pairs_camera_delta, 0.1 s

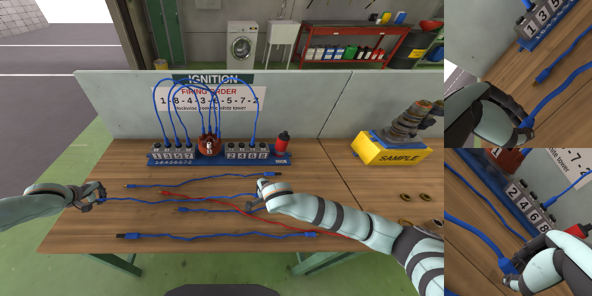R 143 178 623, 2 67 74, 2 -74 67, 9, tips 13 27 104, 17 49 105, 3 49 105. L -447 188 609, -2 71 71, 6 71 -71, 10, tips 13 -25 104, 18 -47 105, 3 -48 106. Base. Head 0 38. Camera 610, 0 -71 -70

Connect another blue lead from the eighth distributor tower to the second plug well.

R: position x=-1 y=-32 z=-8 rotation rx=+2.5 ry=-4.1 rz=+11.3 grip=-9 thumb thumb_x=+2 thumb_y=+17 thumb_z=-6 index index_x=+0 index_y=-9 index_z=-4 middle middle_x=+0 middle_y=-6 middle_z=-2 | L: position x=+10 y=-39 z=-13 rotation rx=+1.0 ry=+6.7 rz=-9.7 grip=-10 thumb thumb_x=+2 thumb_y=-13 thumb_z=-4 index index_x=+0 index_y=+8 index_z=-3 middle middle_x=+0 middle_y=+5 middle_z=-2 | base forward=+0 left=+0 turn_left=+0.0
